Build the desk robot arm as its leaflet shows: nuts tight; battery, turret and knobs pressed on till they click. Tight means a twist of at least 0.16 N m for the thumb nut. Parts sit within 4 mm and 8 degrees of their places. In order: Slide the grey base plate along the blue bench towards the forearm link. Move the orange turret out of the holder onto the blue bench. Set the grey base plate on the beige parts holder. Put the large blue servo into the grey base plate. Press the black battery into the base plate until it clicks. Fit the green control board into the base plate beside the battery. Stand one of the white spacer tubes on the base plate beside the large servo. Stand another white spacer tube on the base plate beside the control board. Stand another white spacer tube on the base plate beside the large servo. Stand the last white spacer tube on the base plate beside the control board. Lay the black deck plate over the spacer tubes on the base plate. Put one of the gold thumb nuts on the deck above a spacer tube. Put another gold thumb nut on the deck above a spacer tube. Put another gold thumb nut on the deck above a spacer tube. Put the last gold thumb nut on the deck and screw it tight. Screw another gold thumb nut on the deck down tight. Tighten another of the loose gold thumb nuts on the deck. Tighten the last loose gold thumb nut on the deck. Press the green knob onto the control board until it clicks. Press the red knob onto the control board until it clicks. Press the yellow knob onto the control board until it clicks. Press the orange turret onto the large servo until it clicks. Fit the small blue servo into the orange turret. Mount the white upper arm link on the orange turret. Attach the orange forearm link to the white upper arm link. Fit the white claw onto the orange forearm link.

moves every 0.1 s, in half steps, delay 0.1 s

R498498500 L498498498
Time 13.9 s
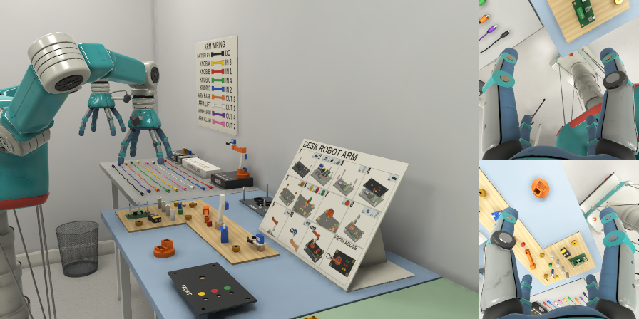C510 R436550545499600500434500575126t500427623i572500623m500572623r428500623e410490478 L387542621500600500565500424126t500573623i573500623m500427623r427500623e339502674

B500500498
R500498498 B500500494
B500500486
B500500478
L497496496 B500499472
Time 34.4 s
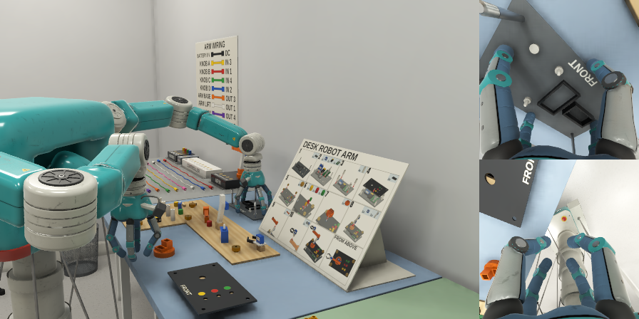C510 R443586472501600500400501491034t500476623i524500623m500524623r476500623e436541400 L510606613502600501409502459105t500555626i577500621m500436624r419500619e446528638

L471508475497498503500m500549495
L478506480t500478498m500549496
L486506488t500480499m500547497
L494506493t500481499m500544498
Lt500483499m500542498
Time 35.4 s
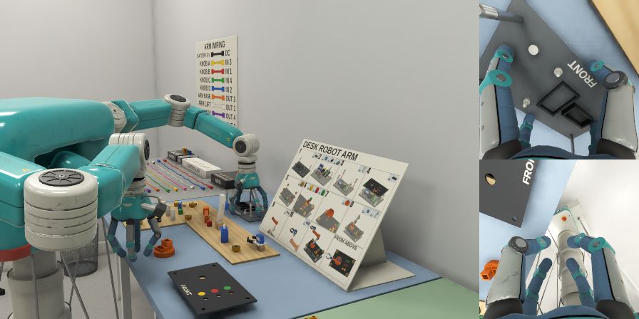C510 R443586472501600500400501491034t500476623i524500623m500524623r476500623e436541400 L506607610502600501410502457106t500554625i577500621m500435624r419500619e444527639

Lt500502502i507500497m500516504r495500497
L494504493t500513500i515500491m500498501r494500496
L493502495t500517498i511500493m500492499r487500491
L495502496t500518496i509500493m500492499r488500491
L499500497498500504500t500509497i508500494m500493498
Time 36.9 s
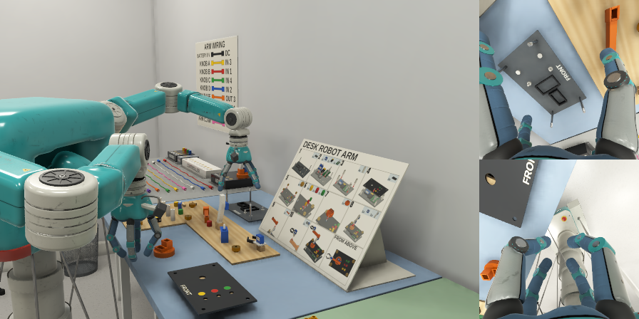C510 R443586472500600500400500491034t500476623i524500623m500524623r476500623e436541400 L497583601501600500421501439126t500572623i596500608m500427623r404500608e439516641

L436452441499470502500
L441454445498472499500
L448460452498476499500
L457466463499480502500
L468476472499486502500
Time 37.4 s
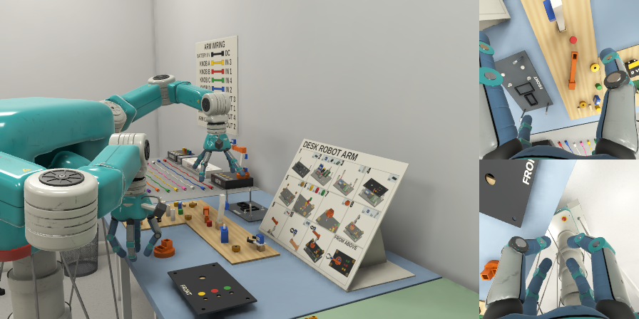C510 R443586472500600500400500491034t500476623i524500623m500524623r476500623e436541400 L481571586501600500438500421126t500572623i596500608m500427623r404500608e434509642

L479484483500490500500
L487490490
hold
hold
hold
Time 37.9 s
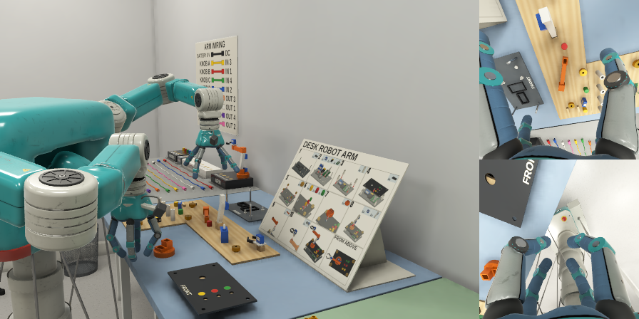C510 R443586472500600500400501491034t500476623i524500623m500524623r476500623e436541400 L477568583501600500443500417126t500572623i596500608m500427623r404500608e434508642

hold
B500500501
B500500507
B500500518
B500500531
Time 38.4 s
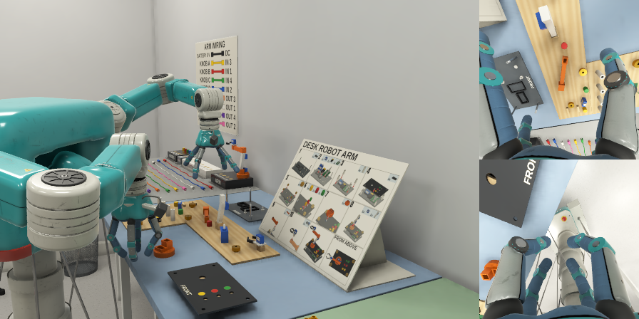C510 R444587472500600500401500490034t500476623i524500623m500524623r476500623e437541400 L477568584500600500444500417126t500572623i596500608m500427623r404500608e434508642

B500501542
R499498502 L497498501500498500500 B500502552
L499498502 B500504561
B500505569
B501508571
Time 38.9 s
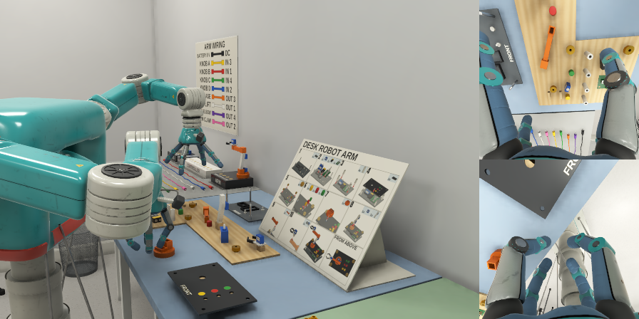C510 R449586484500600500404501472034t500476623i524500623m500524623r476500623e454541410 L460568600500600500461500408126t500572623i596500608m500427623r404500608e410508648

R502498501 B501510574
B500512573
L499498501 B499514569
B498517566
B498519562
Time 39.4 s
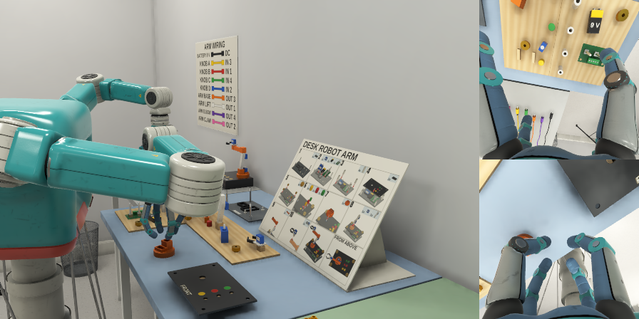C510 R454586503500600500416501446034t500476623i524500623m500524623r476500623e479541434 L432568618500600500489500401126t500572623i596500608m500427623r404500608e371508650

B497522557
B497524548
R499498498 B497525540
L500498500 B496527529
R499498498 L502498499 B496528519
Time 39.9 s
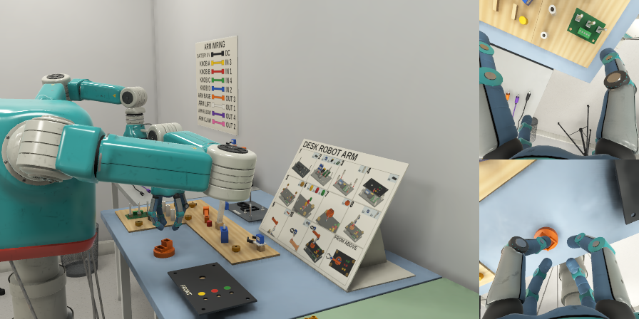C510 R455586517500600500427500432034t500476623i524500623m500524623r476500623e493541455 L413568625501600500507500400126t500572623i596500608m500427623r404500608e343508644

L499496498
hold
hold
hold
L499498498
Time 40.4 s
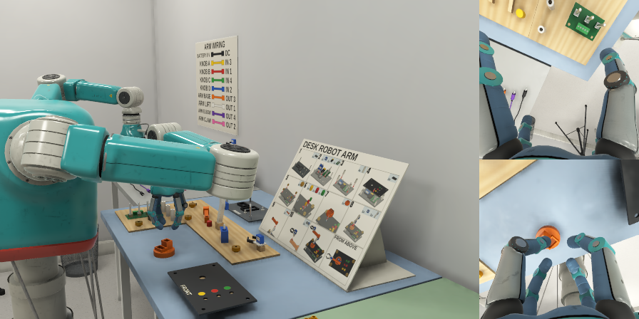C510 R454587517500600500429500430034t500476623i524500623m500524623r476500623e494541457 L410568625500600500509500400126t500572623i596500608m500427623r404500608e340508643

hold
hold
hold
hold
hold
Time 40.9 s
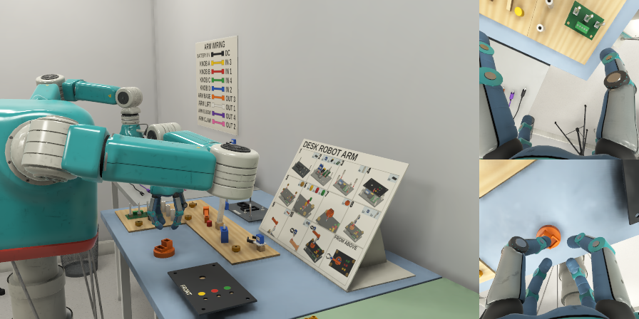C510 R454586518500600500429500430034t500476623i524500623m500524623r476500623e494541458 L409568625500600500510500400126t500572623i596500608m500427623r404500608e339508643

B500500500 E497500
E479500
E449500
E417500
E397500
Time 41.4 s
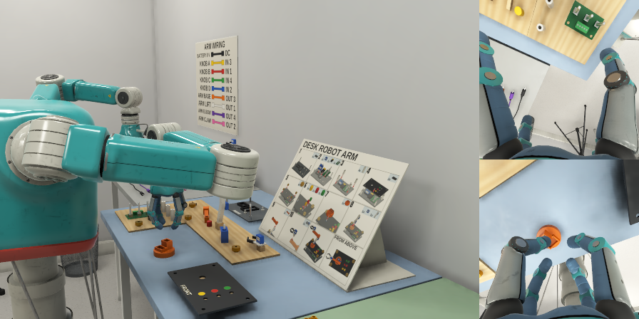C510 R454586518500600500429500430034t500476623i524500623m500524623r476500623e494541458 L409568625500600500510500400126t500572623i596500608m500427623r404500608e338508643

E396500
E415500
E447500
hold
hold
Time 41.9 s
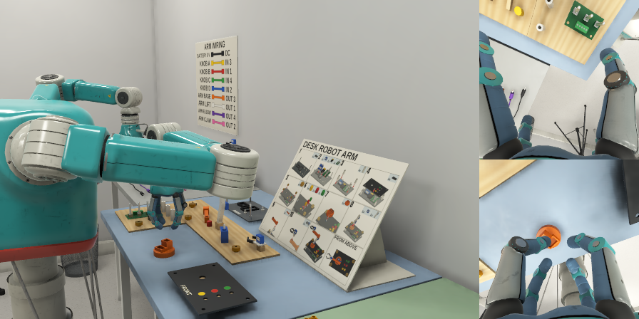C510 R454586518500600501429501430034t500476623i524500623m500524623r476500623e494541458 L409568625500600500510500400126t500572623i596500608m500427623r404500608e338508643

hold
hold
hold
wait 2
Li496500503r503500503
Li489500509r511500509
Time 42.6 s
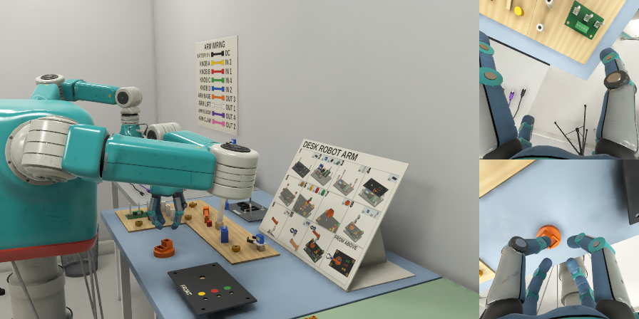C510 R454586518500600500429501430034t500476623i524500623m500524623r476500623e494541458 L409568625500600500510500400126t500572623i596500608m500427623r404500608e338508643

Li481500512r519500513
Li480500512r520500512
Lr515500508
hold
hold
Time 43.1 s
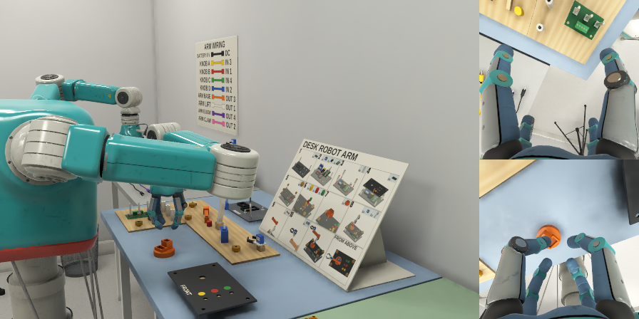C510 R454586518500600501429501430034t500476623i524500623m500524623r476500623e494541458 L409568625500600500510500400126t500572623i576500622m500427623r424500622e338508643

hold
R495508509 Lt500495500i494500500m500505500r506500500
R492520519500498500500 Lt500494500i488500500m500511500r511500500
R488532530 L500498500i490500500
R486542535500496500500 Lt500496500i496500499m500503499r503500499
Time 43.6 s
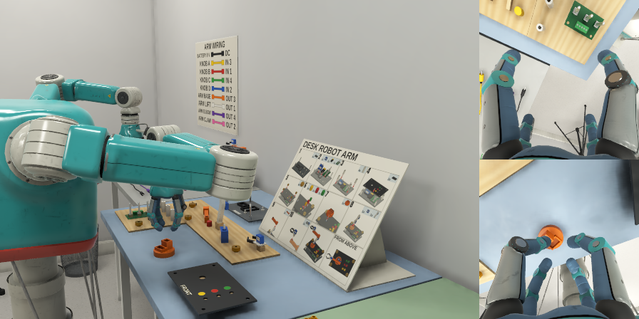C510 R453589520500600500429500429034t500476623i524500623m500524623r476500623e494542460 L409568625500600500510500400122t500568623i567500624m500433624r433500624e338508643

R489546526 Lt500497500i499500499m500501499r502500499
R494540511t500505500i496500500m500496500r504500500 Lr501500500
R496530503 Lt500498500i499500500m500501500r501500500
R497520501t500506500i495500500m500495500r505500500 Lt500496501i493500501m500508501r507500501
R500508500t500506500i495500500m500495500r505500500 Lt500498500i500500501m500500501r500500501
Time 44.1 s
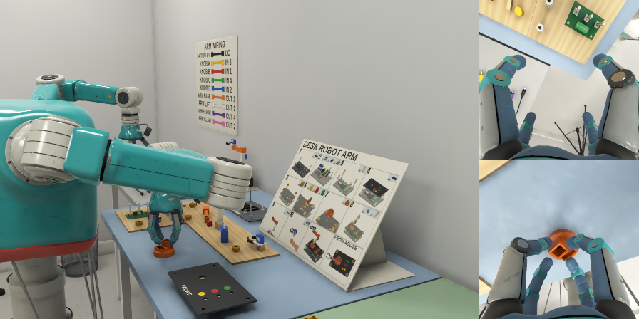C510 R451600525500600500431500428028t500479623i522500623m500521623r478500623e491549465 L409568625500600500510500400112t500564623i562500623m500438623r438500623e339509643

Rt500505500i495500500m500495500r505500500 Li501500500m500499500r499500500
Rt500505500i495500500m500495500r505500500
Rt500506500i495500500m500495500r505500500
Rt500501500i500500499m500495500r500500499
R498498499t500506497i492500497m500493497r508500497
